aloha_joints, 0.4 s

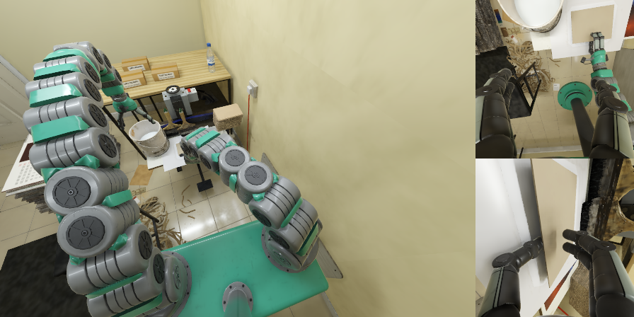R joints -31 29 2 18 33 -11 -16, 824 92 555, 78 7 -62, 62 6 78, 25, tips 0 -22 145, 12 20 146, -12 20 146. L joints 4 19 2 9 -2 29 79, 762 292 916, 0 0 -100, -8 -100 0, 126, tips 0 75 145, 12 -74 147, -12 -74 147. Camera 19 -21 1481, 55 -17 -82, -29 -96 0
[0.063, 0.325, 0.032, 0.166, -0.036, 0.501, 1.377, 1.00, 0.000, 0.075, 0.145, 0.012, -0.074, 0.147, -0.012, -0.074, 0.147, -0.537, 0.506, 0.037, 0.308, 0.576, -0.184, -0.272, 0.20, 0.000, -0.022, 0.145, 0.012, 0.020, 0.146, -0.012, 0.020, 0.146]

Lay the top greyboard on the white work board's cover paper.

[0.063, 0.325, 0.032, 0.166, -0.036, 0.501, 1.377, 1.00, 0.000, 0.075, 0.145, 0.012, -0.074, 0.147, -0.012, -0.074, 0.147, -0.536, 0.498, 0.032, 0.321, 0.572, -0.189, -0.257, 0.19, 0.000, -0.021, 0.146, 0.012, 0.021, 0.146, -0.012, 0.020, 0.147]
